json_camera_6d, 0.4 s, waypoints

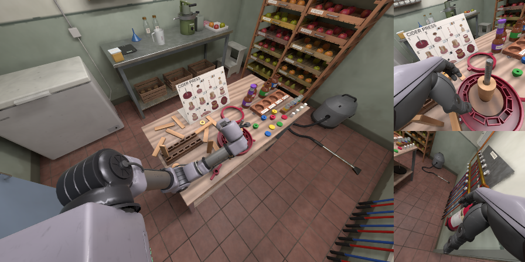R 427 471 14, 0 58 81, 91 -34 24, 96, tips 15 -12 123, 26 105 124, 5 106 125, -16 106 122, -40 102 103. L 187 -5 766, 35 43 83, 35 76 -54, 68, tips 15 -5 124, 24 -88 125, 5 -88 126, -11 -40 66, -27 -38 59. Base. Head 65 54. Camera 789, 0 -59 -81
{"right": {"position": [0.427, 0.471, 0.014], "rotation": [-0.416, -0.738, 0.532, 0.910, -0.337, 0.243], "gripper": 0.096, "thumb": [0.015, -0.012, 0.123], "index": [0.026, 0.105, 0.124], "middle": [0.005, 0.106, 0.125], "ring": [-0.016, 0.106, 0.122], "little": [-0.040, 0.102, 0.103]}, "left": {"position": [0.187, -0.005, 0.766], "rotation": [0.866, -0.485, -0.118, 0.352, 0.762, -0.544], "gripper": 0.068, "thumb": [0.015, -0.005, 0.124], "index": [0.024, -0.088, 0.125], "middle": [0.005, -0.088, 0.126], "ring": [-0.011, -0.040, 0.066], "little": [-0.027, -0.038, 0.059]}, "base": [0.000, 0.000, 0.000], "head": [1.142, 0.946]}

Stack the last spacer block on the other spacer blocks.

{"right": {"position": [0.427, 0.471, 0.014], "rotation": [-0.415, -0.738, 0.532, 0.910, -0.337, 0.243], "gripper": 0.096, "thumb": [0.015, -0.012, 0.123], "index": [0.026, 0.105, 0.124], "middle": [0.005, 0.106, 0.125], "ring": [-0.016, 0.106, 0.122], "little": [-0.040, 0.102, 0.103]}, "left": {"position": [0.042, 0.074, 0.745], "rotation": [0.865, -0.487, -0.119, 0.353, 0.761, -0.545], "gripper": 0.068, "thumb": [0.015, -0.005, 0.124], "index": [0.024, -0.088, 0.125], "middle": [0.005, -0.089, 0.126], "ring": [-0.011, -0.040, 0.066], "little": [-0.027, -0.038, 0.059]}, "base": [0.000, 0.000, 0.000], "head": [1.142, 0.946]}
